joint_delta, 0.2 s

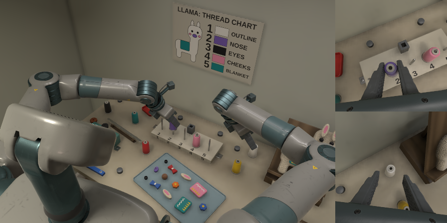R joints 82 37 -85 99 -124 104 113, 695 -295 102, 29 -41 -87, -82 -57 0, 57. L joints 87 26 -94 99 -116 64 50, 712 19 94, 43 -25 -87, -50 -87 0, 29. Torso joints 680. Base. Camera -134 -248 921, 71 25 -65, 32 -95 -1

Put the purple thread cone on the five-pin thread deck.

R500500500500500501500500 L472497489491467481507490 B500500500
